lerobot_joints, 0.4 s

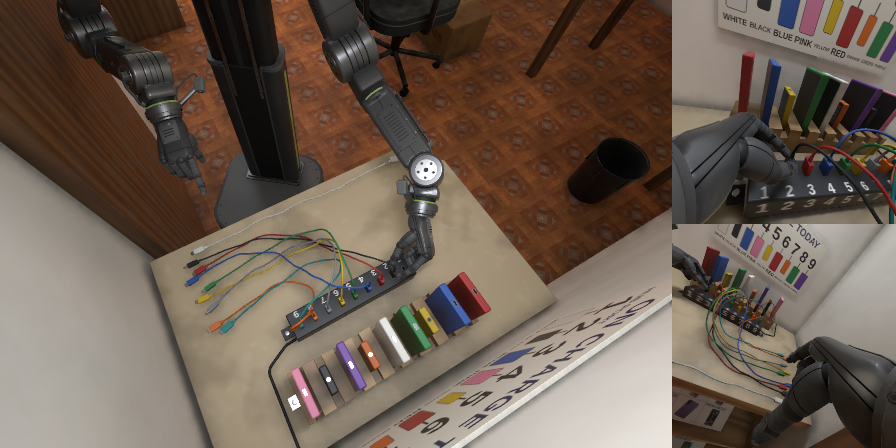R joints 7 10 -51 113 -8 -61 35, 407 81 142, 18 24 -95, 88 39 26, 60, tips 13 -11 103, 13 88 104, 5 36 63, -9 33 56, -18 33 50. L joints 8 22 34 59 77 -41 -10, 517 495 67, 60 -56 -57, -69 -73 -1, 1, tips 13 -32 104, 13 -53 106, 5 -37 53, -8 -36 47, -18 -35 43. Torso joints 935. Base. Camera 763 405 759, -42 -6 -90, -16 99 1
{"right_j1.pos": 7.1, "right_j2.pos": 9.7, "right_j3.pos": -51.1, "right_j4.pos": 112.9, "right_j5.pos": -8.4, "right_j6.pos": -60.6, "right_j7.pos": 35.1, "right_grip.pos": 75, "right_thumb_x.pos": 12.7, "right_thumb_y.pos": -10.6, "right_thumb_z.pos": 103.2, "right_index_x.pos": 12.7, "right_index_y.pos": 87.6, "right_index_z.pos": 104.3, "right_middle_x.pos": 5.0, "right_middle_y.pos": 36.5, "right_middle_z.pos": 62.6, "right_ring_x.pos": -8.6, "right_ring_y.pos": 33.5, "right_ring_z.pos": 55.8, "right_little_x.pos": -18.0, "right_little_y.pos": 32.9, "right_little_z.pos": 49.8, "left_j1.pos": 7.6, "left_j2.pos": 21.9, "left_j3.pos": 34.0, "left_j4.pos": 59.1, "left_j5.pos": 76.8, "left_j6.pos": -41.4, "left_j7.pos": -10.3, "left_grip.pos": 1, "left_thumb_x.pos": 12.9, "left_thumb_y.pos": -31.6, "left_thumb_z.pos": 104.4, "left_index_x.pos": 13.1, "left_index_y.pos": -53.4, "left_index_z.pos": 105.9, "left_middle_x.pos": 5.3, "left_middle_y.pos": -37.3, "left_middle_z.pos": 52.7, "left_ring_x.pos": -8.4, "left_ring_y.pos": -35.9, "left_ring_z.pos": 47.0, "left_little_x.pos": -18.3, "left_little_y.pos": -34.8, "left_little_z.pos": 43.0, "t1.pos": 935.1, "forward.pos": 0.0, "left.pos": 0.0, "turn_left.pos": 0.0}

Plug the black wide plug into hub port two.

{"right_j1.pos": 7.4, "right_j2.pos": 9.5, "right_j3.pos": -51.0, "right_j4.pos": 112.6, "right_j5.pos": -8.3, "right_j6.pos": -60.7, "right_j7.pos": 35.0, "right_grip.pos": 75, "right_thumb_x.pos": 12.5, "right_thumb_y.pos": -10.3, "right_thumb_z.pos": 103.3, "right_index_x.pos": 12.6, "right_index_y.pos": 89.1, "right_index_z.pos": 104.2, "right_middle_x.pos": 5.5, "right_middle_y.pos": 36.8, "right_middle_z.pos": 62.9, "right_ring_x.pos": -8.7, "right_ring_y.pos": 33.5, "right_ring_z.pos": 55.9, "right_little_x.pos": -17.7, "right_little_y.pos": 33.0, "right_little_z.pos": 49.8, "left_j1.pos": 8.7, "left_j2.pos": 21.9, "left_j3.pos": 34.1, "left_j4.pos": 55.7, "left_j5.pos": 77.7, "left_j6.pos": -41.0, "left_j7.pos": -12.8, "left_grip.pos": 0, "left_thumb_x.pos": 17.6, "left_thumb_y.pos": -63.0, "left_thumb_z.pos": 87.5, "left_index_x.pos": 19.6, "left_index_y.pos": -21.1, "left_index_z.pos": 89.2, "left_middle_x.pos": 5.3, "left_middle_y.pos": -37.3, "left_middle_z.pos": 53.1, "left_ring_x.pos": -8.5, "left_ring_y.pos": -36.3, "left_ring_z.pos": 47.4, "left_little_x.pos": -18.1, "left_little_y.pos": -34.8, "left_little_z.pos": 43.0, "t1.pos": 934.6, "forward.pos": 0.0, "left.pos": -0.1, "turn_left.pos": 0.0}
